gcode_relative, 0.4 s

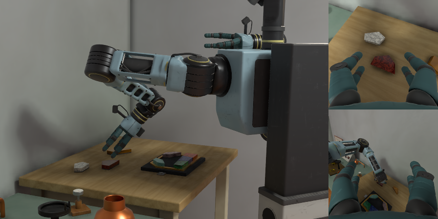R 334 32 428, 22 97 -7, 95 -20 23, 112, tips 19 -66 131, 19 66 131, -19 66 131, -19 -66 131. L 458 356 70, 26 60 -76, 92 -40 0, 89, tips 19 53 131, 19 -52 131, -19 -52 131, -19 52 131. Base. Camera -1039 833 464, 90 -41 -16, -41 -91 1

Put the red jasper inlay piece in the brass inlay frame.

T1 G91 G1 X-0.2 Y0.7 Z0.0
T2 G91 G1 X6.7 Y8.2 Z-30.1 A-0.2 B-0.2 C-6.8 S89.4
